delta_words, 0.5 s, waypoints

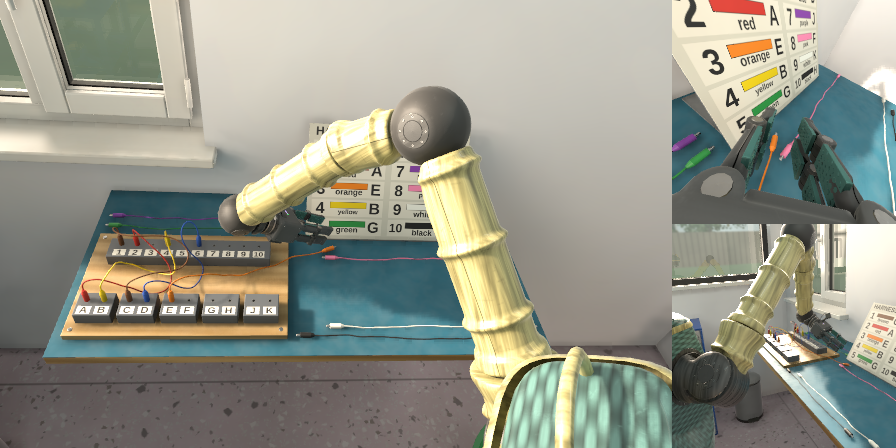R 36 834 847, 75 52 41, 48 -1 -88, 32. Base. Camera 931, 7 69 72, 100 -10 0

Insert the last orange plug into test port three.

R right 25 down 38 away 18 tipaway 0 B500500500
